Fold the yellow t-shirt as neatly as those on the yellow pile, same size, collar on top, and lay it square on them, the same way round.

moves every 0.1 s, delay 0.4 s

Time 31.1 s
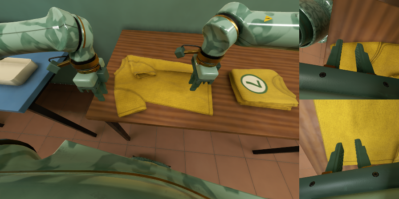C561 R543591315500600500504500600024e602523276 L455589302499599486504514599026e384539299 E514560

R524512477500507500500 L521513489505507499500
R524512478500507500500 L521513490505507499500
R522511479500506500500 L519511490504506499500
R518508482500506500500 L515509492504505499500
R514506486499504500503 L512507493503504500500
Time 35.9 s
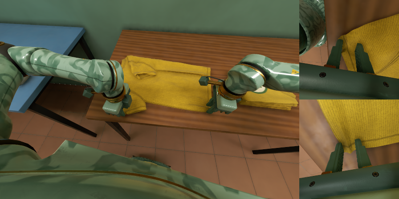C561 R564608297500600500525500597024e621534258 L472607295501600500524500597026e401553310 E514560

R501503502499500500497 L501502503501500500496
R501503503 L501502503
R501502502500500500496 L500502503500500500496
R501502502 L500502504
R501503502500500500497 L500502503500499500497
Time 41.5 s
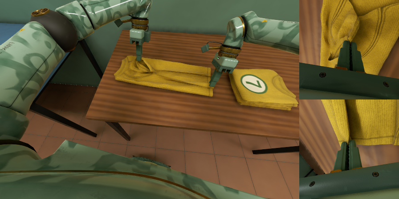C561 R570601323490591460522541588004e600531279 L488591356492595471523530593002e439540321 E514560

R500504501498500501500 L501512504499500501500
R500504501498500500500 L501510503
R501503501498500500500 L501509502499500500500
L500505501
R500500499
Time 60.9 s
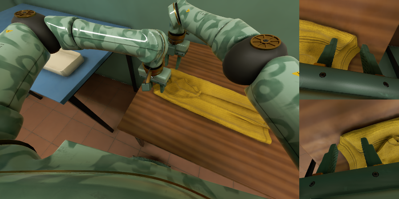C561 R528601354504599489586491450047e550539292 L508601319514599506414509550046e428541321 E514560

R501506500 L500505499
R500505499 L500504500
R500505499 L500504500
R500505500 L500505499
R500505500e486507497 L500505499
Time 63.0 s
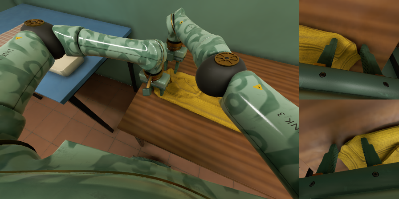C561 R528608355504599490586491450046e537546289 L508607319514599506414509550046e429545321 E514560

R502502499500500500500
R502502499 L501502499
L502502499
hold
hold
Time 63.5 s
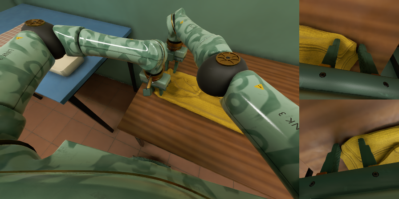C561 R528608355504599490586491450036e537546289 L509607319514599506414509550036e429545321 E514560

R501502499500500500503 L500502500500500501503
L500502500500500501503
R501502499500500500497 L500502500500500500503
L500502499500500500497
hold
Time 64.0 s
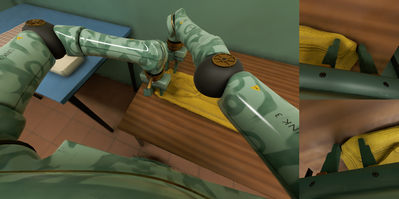C561 R528608355504599490586491450036e536546289 L509607319514599506414509550036e429545321 E514560

L500502500
R501502500 L500502500500500501503
hold
hold
hold
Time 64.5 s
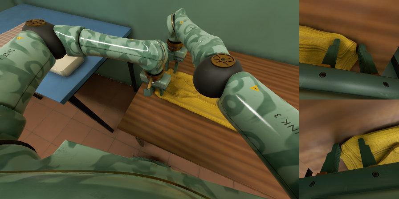C561 R528608354504599490586491450036e535546289 L509607319514599506414509550036e429545321 E514560

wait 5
R500502500
hold
hold
hold
R500502501e508504502
Re509504502
hold
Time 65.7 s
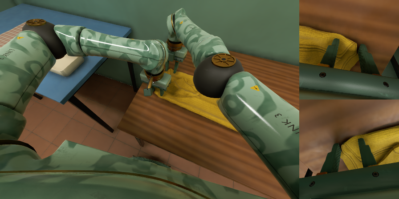C561 R528608355504599490586491450036e536546289 L509607319514599506414509550039e430545321 E514560

hold
R502503503502500498500e518489505
R502502503504500497500e539471509
R502500499506501497500
R500499498507501498500
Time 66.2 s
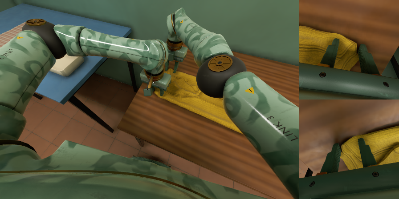C561 R528608355504599489586491450036e538547289 L509607319514599506414509550039e430545321 E514560

R499498498506500498500
hold
hold
hold
hold
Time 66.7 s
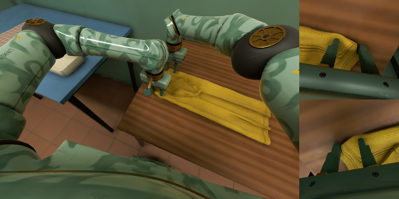C561 R528608354509600498586491449036e552535292 L509607318514599505414509550039e430545320 E514560

R500500500
R500502500
R501503500
R501503500 L500503500
hold
R500503500501500500495 L500502500500499500494
R501503500
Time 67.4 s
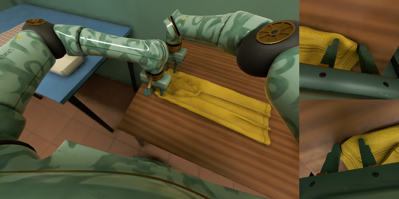C561 R528608354510600500586491449036e554533292 L509607319514599505414509550039e430545321 E514560

R501503499500499500497 L501502499500500500490
R502503499 L502503499
R502502499500500501496 L502503499501500501497
R502502499 L502502499
R502503499500500500496 L502502499500500500496
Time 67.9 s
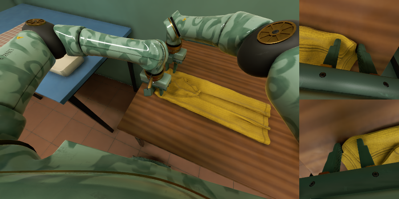C561 R529608354510599500586492449031e554533292 L509607319514599505414510549033e429545321 E514560

R502503499 L502502499
R502503499500500500497 L501502499500500500496
R502502498 L502502499
R502503498500500500495 L502503499500500501496
R502503499 L502502498
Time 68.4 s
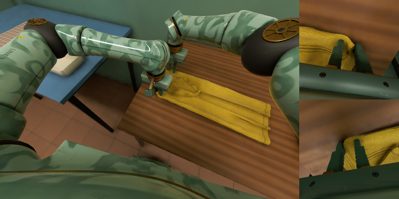C561 R529608354510600500586492449021e555532292 L510607318514599506414509550022e431545321 E514560

R503503499500500500496 L502502499500500501496
R503502498 L503503499
R503503499500500500497 L502502499500500500497
R503503499 L502502498
R503503499500500500497 L502503499500500500497
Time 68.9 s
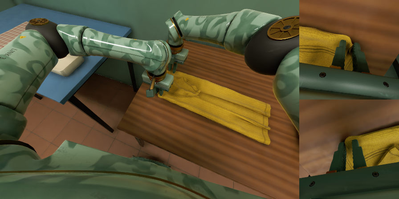C561 R530608353510599500586491449014e557531292 L511607318514599506414509550015e432545321 E514560

L502503499
R502503499 L501503499
hold
L500502499
hold
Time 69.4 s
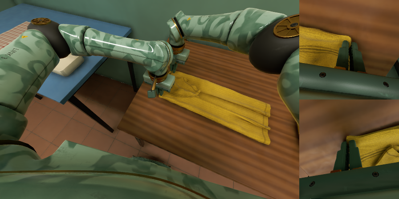C561 R531608353510600500586492449004e558531292 L513606317514599506414509550005e433545321 E514560

R501502500 L500503499
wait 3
R501503500
hold
hold
R502498499500499501500 L501498499500500501500
R503493498500498502500 L502493498500499502500
R505488498 L504489498500499502500
R505486497500500502500 L505486497501500502500
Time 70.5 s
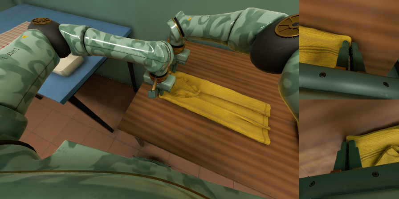C561 R531608353510600500586492449004e559530292 L513606317514599506414509550005e433545321 E514560

R506483496500500502500 L506484496
R507482496500500503500 L507482495501500502500
R509481495500500503500 L509481495501500502500
R510481494500500503500 L510481494501500502500
R512480493500500503500 L512480493501500502500
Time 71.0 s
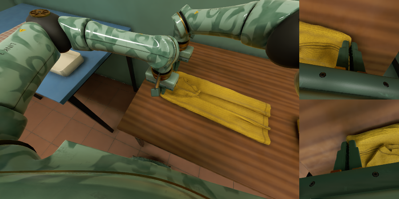C561 R533603351507600500587494450004e563527291 L514601316511599507413506550005e436540321 E514560

R513480492500500503500 L513480493502500503500
R514480492500500503500 L514480492502500503500
R515479491500500504500 L515480491502500503500
R516480490500500504500 L515479491
R518480490500500504500 L516480491501500502500
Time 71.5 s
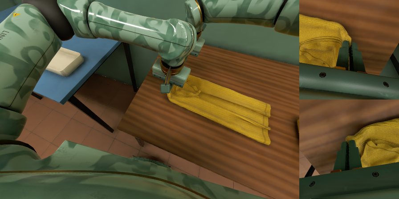C561 R539593349501600501587499451004e572519288 L519591313507599509413502550005e443532321 E514560

R518480490500500503500 L517480490502500503500
R518481490500500503500 L518481489502500503500
R519481489500500504500 L519481489502500503500
R519482489500500504500 L519482490502500503500
R520483489500500504500 L519483489502500502500
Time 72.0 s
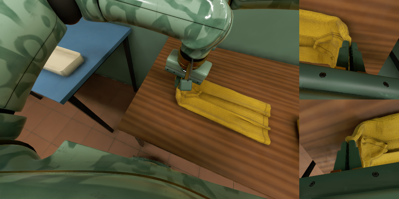C561 R546583344495600501587505451004e584512283 L527582309503599512413497550005e454521318 E514560

R519485488500500503500 L519484489502500502500e523490487
R519485489501500503500 L519486489502500502500e524492486
R519486489501500502500 L518487489501500503500e523491485
R519488489501500502500 L517488489501500502500e521493486
R518490490501500502500 L517489490502500502500
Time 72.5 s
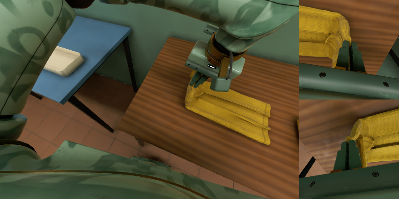C561 R557573339488599501586511451004e595507275 L537572303497599516414490550005e467512312 E514560

R517490491501500502500 L516490491502500502500
R516491490501500502500 L515492491501500502500
R515493491501500502500 L514493492501500502500
R513495492501500502500 L513495492
R511496493 L511496493501500501500
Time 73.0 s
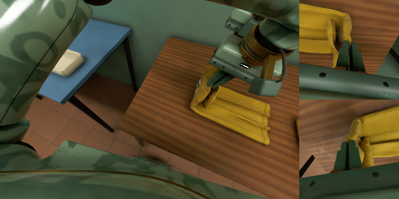C561 R567567333484599503586516451004e605504266 L547566298492598518414484549005e479508304 E514560

R509496494501500501500 L509496494501500501500
R505498497 L505498496
R502499499
hold
hold
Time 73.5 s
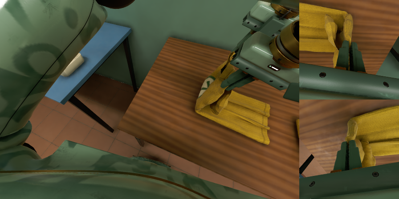C561 R574564329481598505585519451004e611504260 L554563294490598519415481549005e488507297 E514560

hold
hold
hold
hold
hold
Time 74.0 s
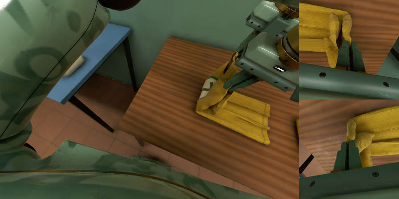C561 R575564329480598505585520451004e612504259 L555563293489597520415481549005e489507296 E514560

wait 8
R499499499 L499499500
R498499500 L498499500 B500498500
R497499501 L497499501 B500497500
R497500501 L497500501 B499496500
R496500501 L496500501 B499496500
R494499501 L494499501 B499495500
R493499502 L493499502 B499494500
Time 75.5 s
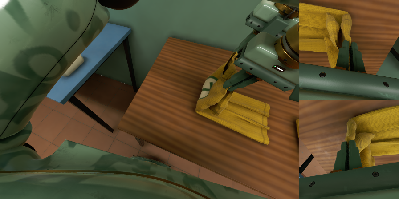C561 R575564329480598505585520451004e612504259 L554563293489597520415481549005e489507296 E514560

R493499503 L493500502 B499493500
R492499502 L493500502 B499492500
R491499503 L491499503 B499491500
R491500503 L490499503 B499490500
R490499504 L490499504 B499489500
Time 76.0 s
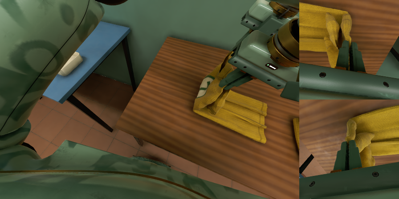C561 R572564330480598505585520451004e610504260 L552563295489597520415481549005e486506298 E514560

R489499504 L489499504 B498489500
R488499504 L488499504 B498488500
R487499504 L487499504 B498487500
R487499505 L487500504 B498486500
R488500505 L487500505 B498486500
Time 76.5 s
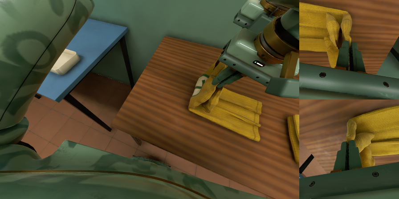C561 R568564332480598505585520451004e608504263 L548563296490597520415481549005e483505300 E514560

R486500505 L486499505 B498486500
R485499505 L486499505 B498485500
R485499505 L485499505 B498484499
R485499505 L485499505e486502508 B498484499
R485500506e487497508 L485500505 B498484500
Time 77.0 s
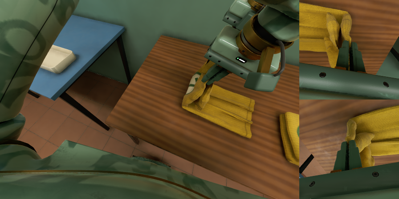C561 R561564335480598505585520451004e603504267 L540563299490597520415481549005e475504304 E514560

R484499506e486497509 L483500506 B497483500
R483498506 L483499506 B497483500
R484500505 L484500505 B497483500
R484499506 L484499506 B498483500
R483500506 L483499507 B498482500
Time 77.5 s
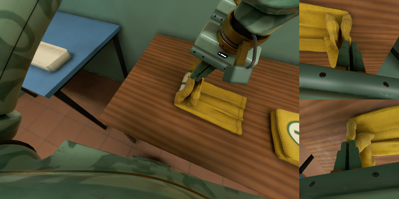C561 R553564338480598505585520451004e597503271 L532563302490597520415481549005e468504308 E514560

R483499506 L483499506 B498482500
R483499506 L483500506 B497482500
R483499506 L483500506 B497483500
R483500506 L483499506 B498483500
R483499506 L483499506 B498483500
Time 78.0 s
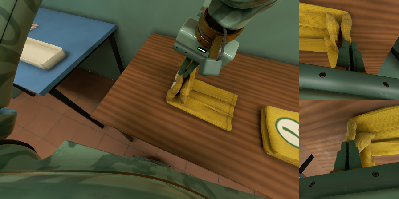C561 R544564341481598505585520451004e591503275 L524562306490597520415481549005e459503311 E514560

R484500506 L484500506 B498483500
R484499506 L484500505 B497483500
R484499506 L484499505e485503503 B497483500
R484499505 L485499505e486504503 B498483500
R485499505 L485499505e486503502 B498484500
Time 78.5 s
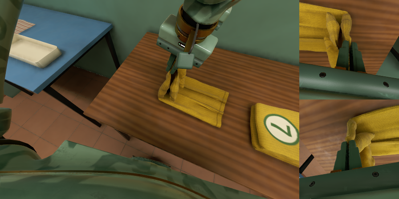C561 R535564345481598505585520451004e583504280 L515563309490597520415481549005e450503313 E514560

R486500506 L485500506 B498485500
R486500505 L485499505 B498485499
R486499505 L486499505 B498485499
R488499505 L488500504 B498486500
R488499504 L488500504 B498487500
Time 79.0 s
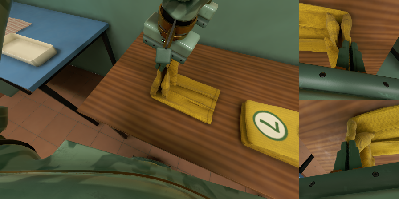C561 R527564348480598505585520451004e575506283 L507563313489597520415481549005e441504315 E514560

R487499504 L487499504 B498488500
R489499504 L488499504 B498488500
R490500503 L490500503 B498489500
R490500503 L491500503 B499490500
R491499503 L491499503 B499491500
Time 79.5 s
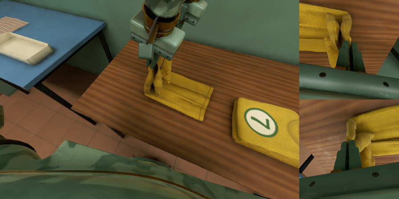C561 R521564351480598505585520451004e568507285 L501563315490597520415481549005e435505315 E514560

R491499503 L491499503 B499491500
R493500502 L493499502 B499492500
R494499502 L494499501 B499493500
R494499502 L494500502 B499494500
R495499502 L495500501 B499495500
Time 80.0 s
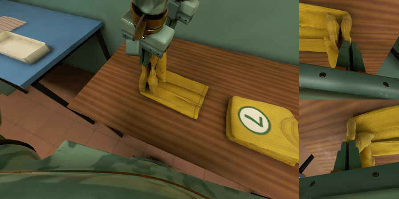C561 R516564353481598506585520451004e562509287 L495562317490597520415481549005e429506314 E514560

R496499501 L496499501 B499496500
R497500501 L497499500 B500497500
L498499500 B500498500
R499500500 L499500500
hold
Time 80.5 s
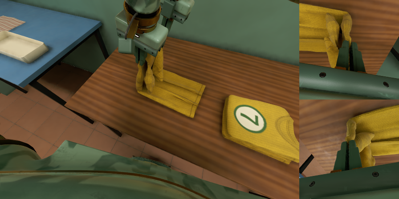C561 R512563354481598506585520451004e558511287 L492563319490597520415481549005e426507314 E514560

hold
hold
hold
hold
hold
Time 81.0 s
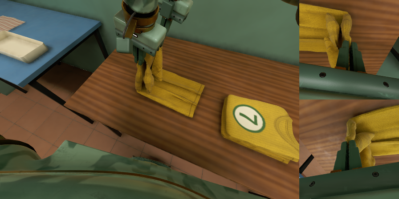C561 R511564355481598506585520451004e556511288 L491563319489597520415481549005e425507314 E514560

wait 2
R503499499 L503498499
R506499498 L507497498
R509499497501500501500 L510496497501500501500
R511499497 L512496496
R513498496501500502500 L514496496501500501500
R513498496 L515497496501500501500
R514499496 L515498495501500501500
R513500496501500502500 L515499495502500502500
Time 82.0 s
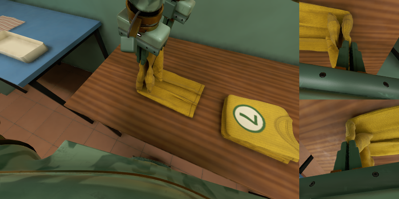C561 R513564354481598506585520451004e560510287 L493562319489597520415481549005e428505314 E514560

R513501497 L515499495
R514501496501500502500 L516500495501500502500
R512502496501500502500 L514501496501500502500
R510503496501500502500 L512502496502500502500
R509503497501500502500 L510501496
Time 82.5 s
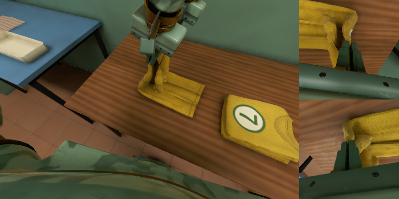C561 R520564352478597508584523452004e569508286 L501561317487597522416477548005e437502313 E514560

R507502498 L508501497501500501500
hold
R501500499 L501500499
hold
hold
